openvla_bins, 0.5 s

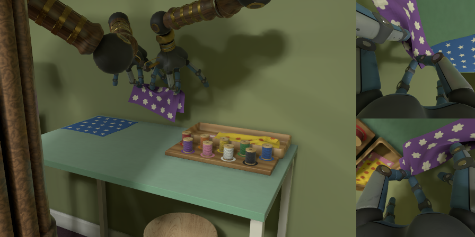R 2 -136 1373, 22 73 65, 21 -69 69, 0, tips 0 -31 175, 116 0 177, 0 -13 172, -115 0 177. L -165 -158 1456, 21 73 65, -22 68 -70, 0, tips 0 16 178, 121 0 174, 1 -4 180, -122 0 175. Base. Camera 1232, 0 -96 -27

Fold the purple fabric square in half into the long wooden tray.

199 130 123 132 130 127 0 128 128 128 128 128 128 128 128 128 128 128 128 198 129 124 132 129 126 0 128 128 128 128 128 128 128 128 128 128 128 128 128 128 128
